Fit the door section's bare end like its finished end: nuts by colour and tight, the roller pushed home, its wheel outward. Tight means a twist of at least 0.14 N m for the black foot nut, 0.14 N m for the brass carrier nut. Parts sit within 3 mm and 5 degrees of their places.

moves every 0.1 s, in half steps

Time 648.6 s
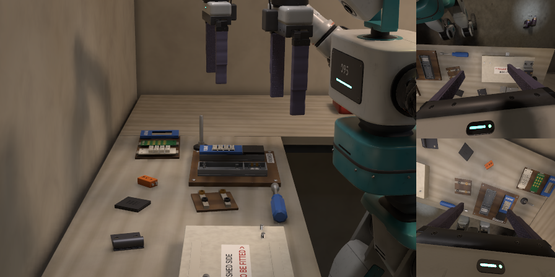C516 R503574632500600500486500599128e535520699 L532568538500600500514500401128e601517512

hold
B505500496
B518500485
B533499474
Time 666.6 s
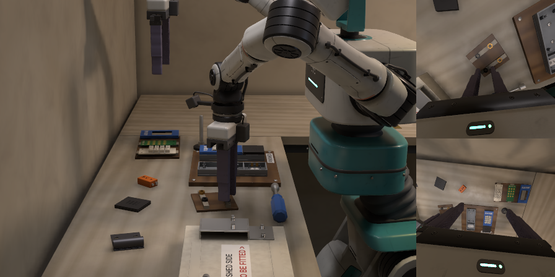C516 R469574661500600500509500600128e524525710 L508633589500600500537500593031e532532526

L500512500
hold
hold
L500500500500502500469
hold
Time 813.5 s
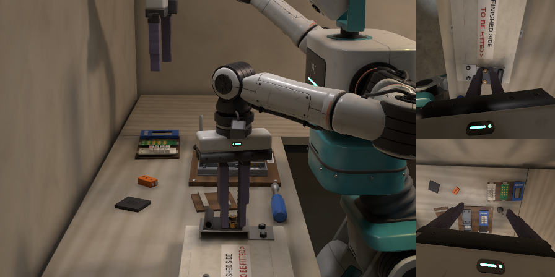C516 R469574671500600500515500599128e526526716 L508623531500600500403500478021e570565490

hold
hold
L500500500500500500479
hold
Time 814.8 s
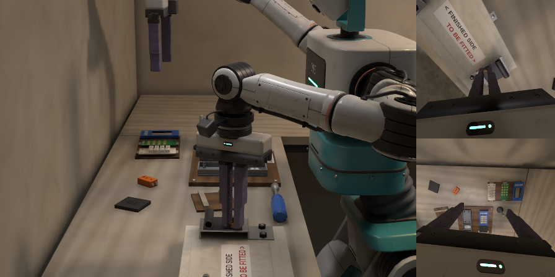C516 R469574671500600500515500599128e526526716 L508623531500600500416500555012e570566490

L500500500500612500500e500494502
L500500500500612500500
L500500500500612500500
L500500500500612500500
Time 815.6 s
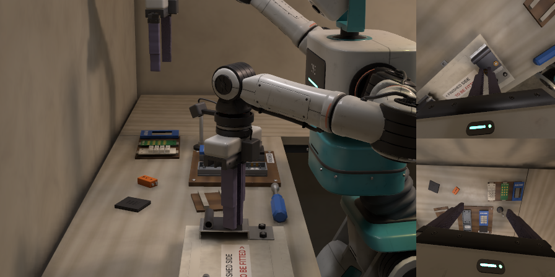C516 R469574671500600500515500599128e526526716 L508623531500600500563500578012e570567490

L500500500500612500500
L500500500500612500500
L500500500500612500500
L500500500500612500500
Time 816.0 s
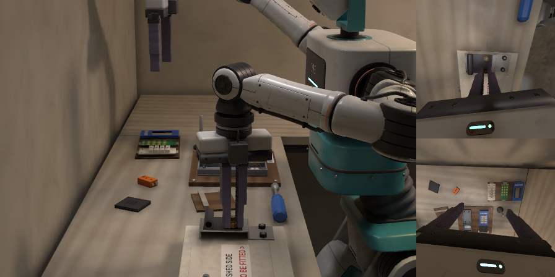C516 R469574671500600500515500599128e526526716 L508623531500600500600500505012e570566490

L500500500500612500500
L500500500500612500500e500494502
L500500500500612500500
L500500500500612500500
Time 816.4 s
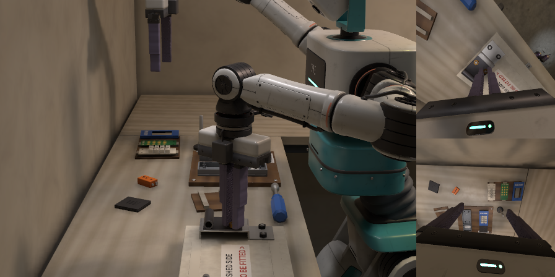C516 R469574671500600500515500599128e526526716 L508623531500600500571500429012e570566490

L500500500500610500500
L500500500500610500500
L500500500500608500500
L500500500500590500500
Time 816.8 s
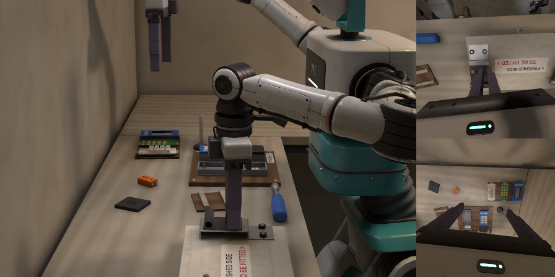C516 R469574671500600500515500599128e526526716 L508623531500600500498500400012e570567490

L500500500500566500510
L500500500500536500509
hold
L500500500500502500500
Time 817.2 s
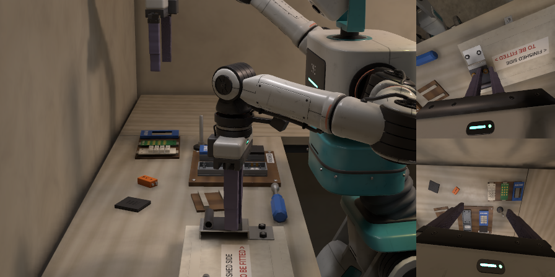C516 R469574671500600500515500599128e526526716 L508623531500600500476500403022e570567490

L500500500500492500500
L500500500500454500500e502494500
L500500500500412500500
L500500500500392500500
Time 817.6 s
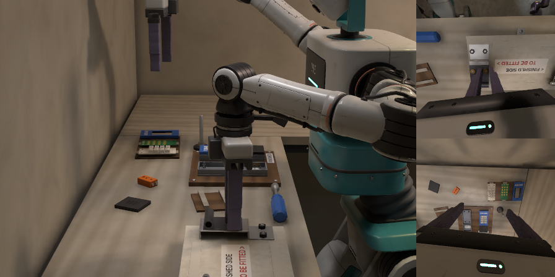C516 R469574671500600500515500599128e526526716 L508623531500600500519500402021e570566490

L500500500500388498500
L500500500500388500500
L500500500500388500500
L500500500500388500500e504492500
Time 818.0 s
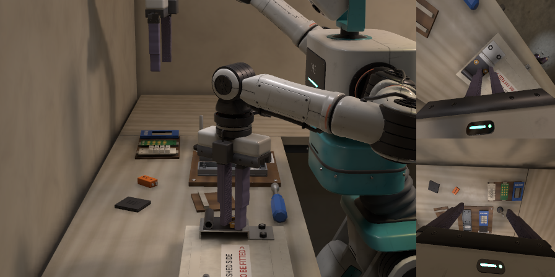C516 R469574671500600500515500599128e526526716 L508623531500600500586500449021e570567490

L500500500500390500500
L498498500500390500500
L500500500500388500500
L500500500500388500500
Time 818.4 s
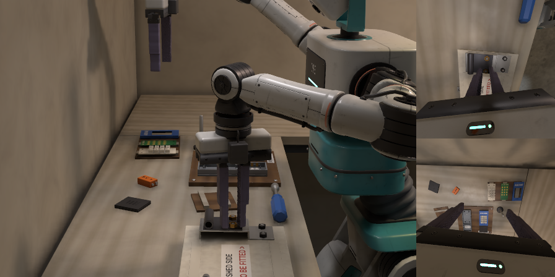C516 R469574671500600500515500599128e526526716 L508623531500600500596500529021e570566490

L500500500500388500500
L500500500500388500500
L500500500500388500500
L500500500500388500500
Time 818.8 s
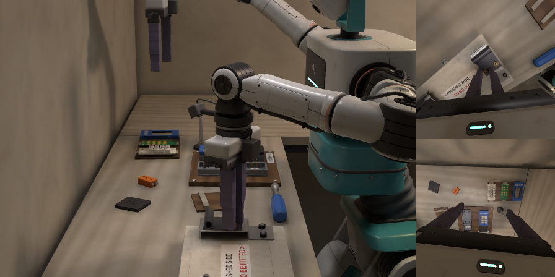C516 R469574671500600500515500599128e526526716 L508623531500600500543500591021e570566490

L500500500500388500500e500494502
L500500500500388500500
L500500500500390500500
L502502500500390500500
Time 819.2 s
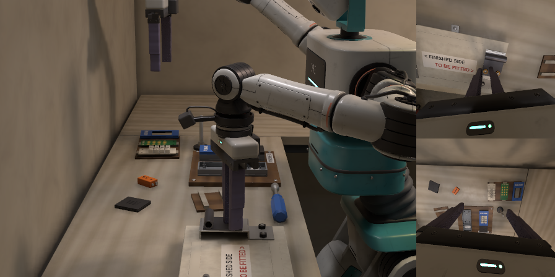C516 R469574671500600500515500599128e526526716 L508623531500600501462499592021e570566490

L500500500498388500500
L500498500498388500500
L500500500500388500500e502496500
L500502500500388500500
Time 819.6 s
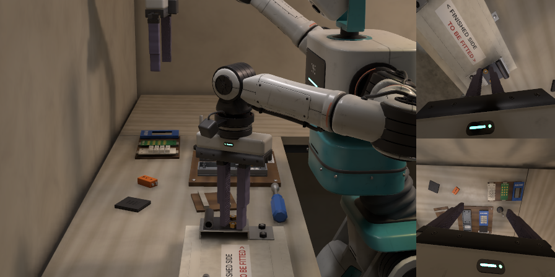C516 R469574671500600500515500599128e526526716 L508623531500600500410500543021e570566490

L500500500500392500500
L500500500500410498500
L500500500500434500500
L500500500500464500500
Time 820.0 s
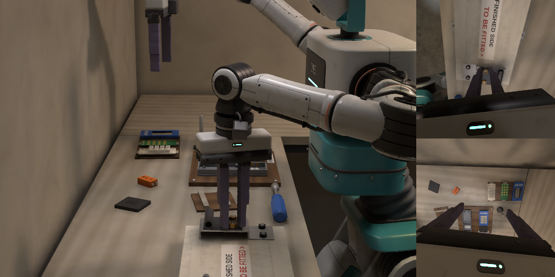C516 R469574671500600500515500599128e526526716 L508623531500600500403500474021e570566490

hold
hold
L500500500500500500479
hold
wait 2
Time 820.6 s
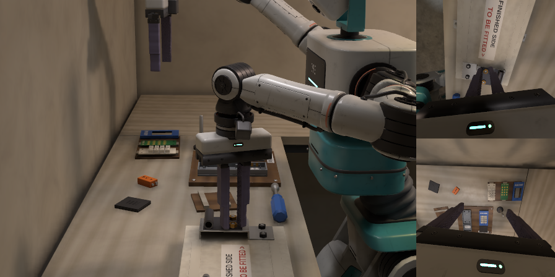C516 R469574671500600500515500599128e526526716 L508623531500600500404500472015e570566490

hold
hold
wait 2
L500500500500548500500
L500500500500594500500e502496500
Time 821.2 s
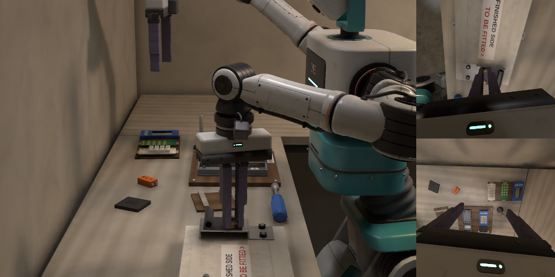C516 R469574671500600500515500599128e526526716 L508623531500600500401500486012e570566490

L500500500500610500500
L500500500500610500500
L500500500500612500500
L500500500500612500500
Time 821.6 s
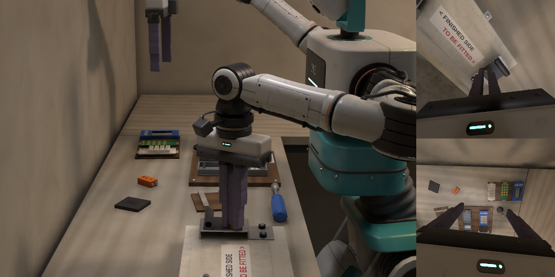C516 R469574671500600500515500599128e526526716 L508624531500600500423500563012e570566490

L500500500500612500500
L500500500500612500500e502496500
L500500500500612500500
L500500500500612500500
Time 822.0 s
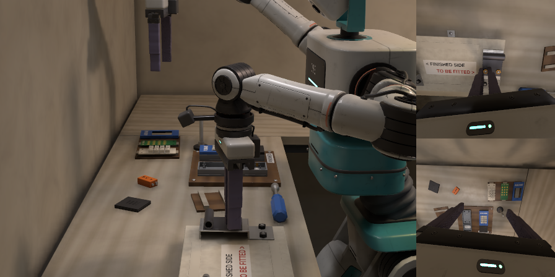C516 R469574671500600500515500599128e526526716 L508624531500600500495500600012e570566490

L500500500500612500500
L500500500500612500500
L500500500500610500500
L500500500500610500500e502496500
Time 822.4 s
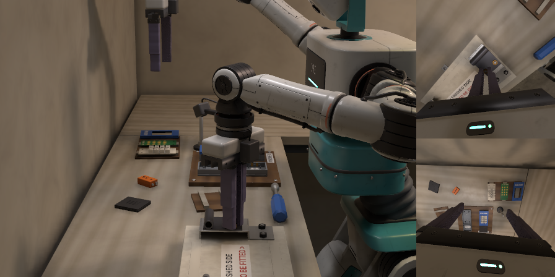C516 R469574671500600500515500599128e526526716 L508624531500600500571500571012e570567490

L500500500500612500500
L500500500500612500500
L500500500500612500500
L500500500500612500500
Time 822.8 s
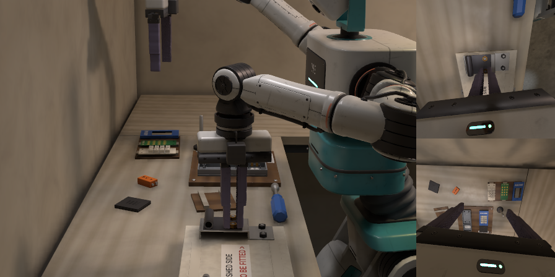C516 R469574671500600500515500599128e526526716 L508624531500600500600500495012e570566490

L500500500500612500500
L500500500500612500500
L500500500500612500500e500494502
L500500500500612500500
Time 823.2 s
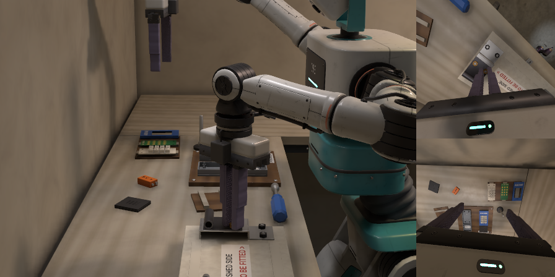C516 R469574671500600500515500599128e526526716 L508624531500600500563500422012e570566490

L500500500500612500500
L500500500500608500500
L500500500500588500500
L500500500500566500500
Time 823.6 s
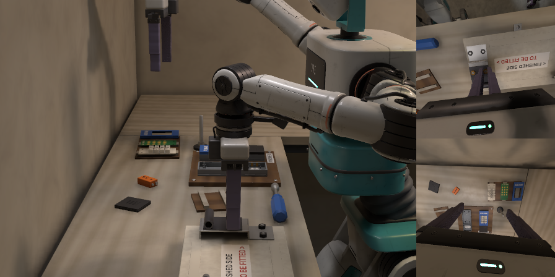C516 R469574671500600500515500599128e526526716 L508624531500600500492500400012e570567490

L500500500500536500500
L500500500500512500510
L500500500500502500509
hold
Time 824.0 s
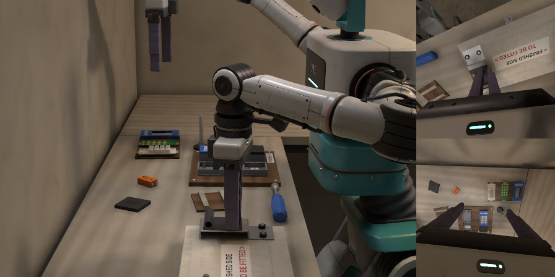C516 R469574671500600500515500599128e526526716 L508624531500600500475500403012e570567490

hold
L500500500500492500500
L500500500500454500500
L500500500500412500500
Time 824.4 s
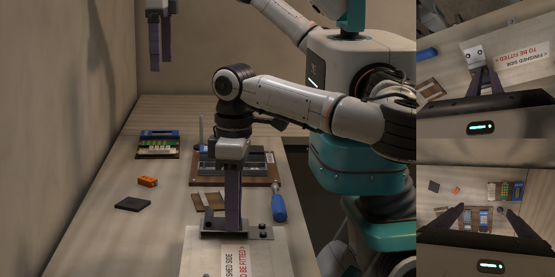C516 R469574671500600500515500599128e526526716 L508624531500600500489500401021e570567490

L500500500500392500500e500492502
L500500500500388500500
L500498500500388500500
L500500500500388500500
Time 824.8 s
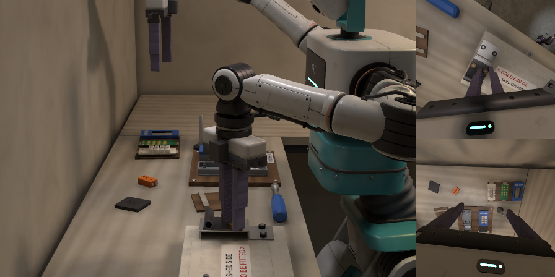C516 R469574671500600500515500599128e526526716 L508624531500600500566500425021e570566490

L500500500500388500500
L500500500500388500500
L500500500500388500500
L500500500500390500500
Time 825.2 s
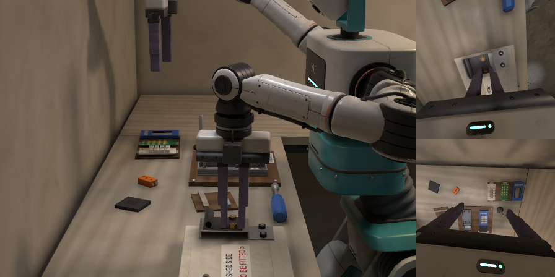C516 R469574671500600500515500599128e526526716 L508624531500600500600500498021e570567490

L500500500500390500500e502496500
L500500500500388500500
L500500500500388500500
L500500500500388500500
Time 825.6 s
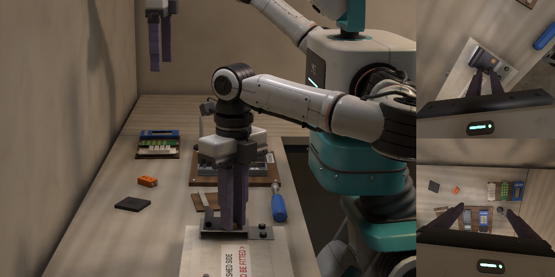C516 R469574671500600500515500599128e526526716 L508624531500600500569500573021e570566490

L500500500500388500500
L500500500500388500500e502496500
L500500500500388500500
L500500500500388500500
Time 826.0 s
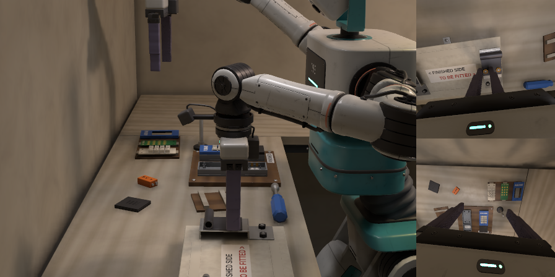C516 R469574671500600500515500599128e526526716 L508624531500600500492500600021e570566490

L500500500500388500500
L500500500498390500500
L500500500498390500500e498494502
L500500500500388500500
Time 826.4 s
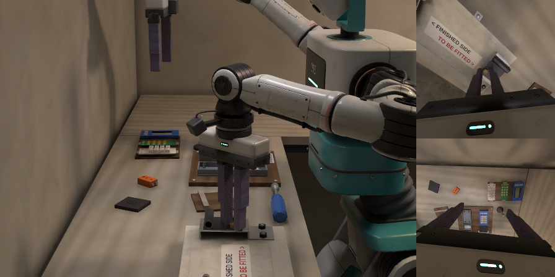C516 R469574671500600500515500599128e526526716 L508624531500600500421500561021e570566490

L500500500500388500500
L500500500500392500500
L500500500500410500500
L500500500500434500500
